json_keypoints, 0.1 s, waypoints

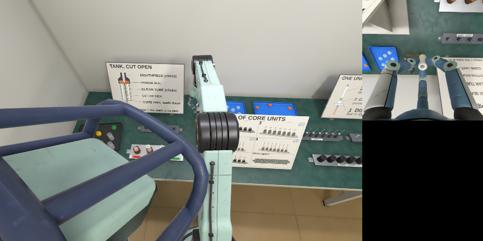R 552 37 229, -1 0 -100, 50 87 0, 14, tips 0 -16 146, 13 7 147, -12 7 146. Base. Camera -30 82 996, 54 4 -84, 4 -100 -2
{"arm": {"points": [553.5, 36.9, 348.5, 544.0, 22.1, 228.6, 560.9, 51.6, 228.5], "thumb": [0.0, -15.6, 146.3], "index": [13.4, 7.3, 146.6], "middle": [-12.1, 7.4, 146.2]}, "base": [0.0, 0.0, 0.000]}

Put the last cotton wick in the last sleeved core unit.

{"arm": {"points": [552.6, 36.9, 347.8, 547.2, 27.3, 227.9, 557.4, 45.5, 227.8], "thumb": [0.0, -11.0, 144.2], "index": [6.1, 4.3, 143.5], "middle": [-5.2, 3.9, 142.9]}, "base": [0.0, 51.6, 0.000]}
